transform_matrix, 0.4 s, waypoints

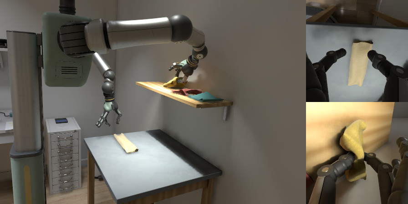R 656 56 416, -5 71 -70, -4 70 71, 0, tips 0 -10 145, 23 78 145, 0 8 147, -23 78 145. L 344 302 92, 15 -8 -98, 99 8 15, 40, tips 0 30 145, 23 -100 132, 0 -28 147, -23 -100 131. Base. Camera -15 -1034 560, 42 88 -22, 91 -42 7
right matrix: -0.998 -0.038 -0.046 0.656 -0.059 0.700 0.712 0.056 0.005 0.713 -0.701 0.416; gripper: 0.000; thumb: 0.000 -0.010 0.145; index: 0.023 0.078 0.145; middle: 0.000 0.008 0.147; ring: -0.023 0.078 0.145
left matrix: -0.069 0.986 0.153 0.344 0.993 0.082 -0.080 0.302 -0.092 0.146 -0.985 0.092; gripper: 0.040; thumb: 0.000 0.030 0.145; index: 0.023 -0.100 0.132; middle: 0.000 -0.028 0.147; ring: -0.023 -0.100 0.131
base: 0.000 0.000 0.000

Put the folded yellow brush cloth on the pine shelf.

right matrix: -0.998 -0.037 -0.046 0.658 -0.059 0.700 0.712 0.032 0.006 0.713 -0.701 0.404; thumb: 0.000 0.017 0.130; index: 0.023 0.077 0.145; middle: 0.000 -0.032 0.120
left matrix: -0.077 0.985 0.155 0.345 0.993 0.089 -0.078 0.302 -0.091 0.148 -0.985 0.092; gripper: 0.041; index: 0.023 -0.103 0.128; ring: -0.023 -0.103 0.128
